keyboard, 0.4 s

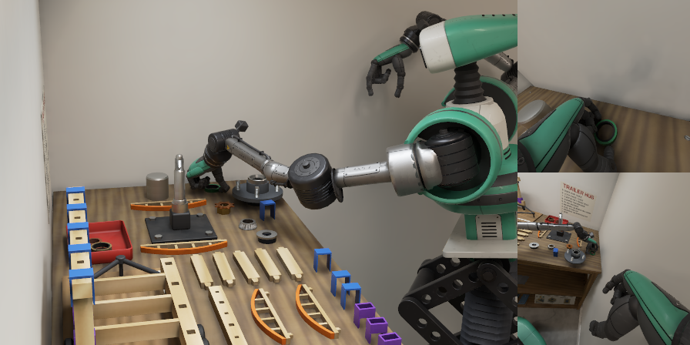R 347 415 2008, -5 97 -25, -99 -1 16, 36, tips 15 11 125, 15 82 126, 7 44 74, -10 40 66, -22 39 59. L -114 679 1937, 21 93 31, 83 0 -55, 35, tips 15 -13 110, 15 -81 112, 6 -43 74, -10 -40 66, -22 -39 60. Base. Camera 1541, 1 31 95, 100 -2 0

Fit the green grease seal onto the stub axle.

L> x9 thumb 2 -7 -5 index 2 7 -5
